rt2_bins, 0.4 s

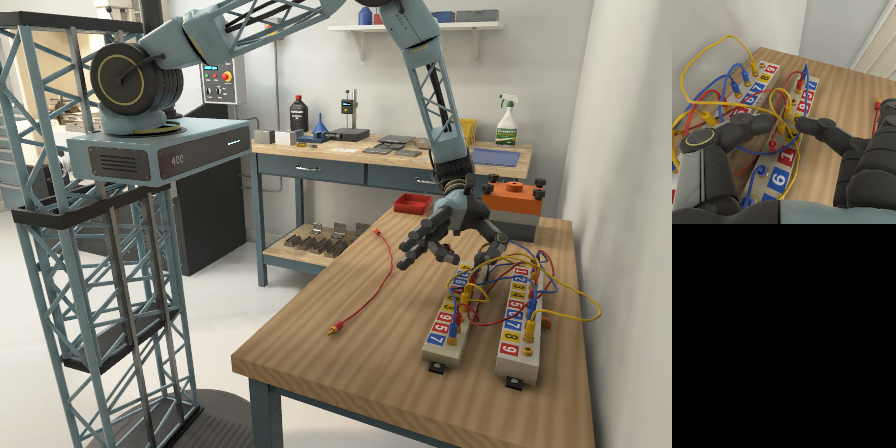R 727 68 977, 22 -85 -47, -97 -25 0, 27, tips 0 -26 158, 30 122 159, 0 24 160, -30 122 159. Base. Camera 751 -766 1350, -31 88 -35, 94 33 0

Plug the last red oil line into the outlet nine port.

0 118 130 156 150 136 168 215 128 129 128 128 128 128 128 127 128 128 128 128 128 128 128
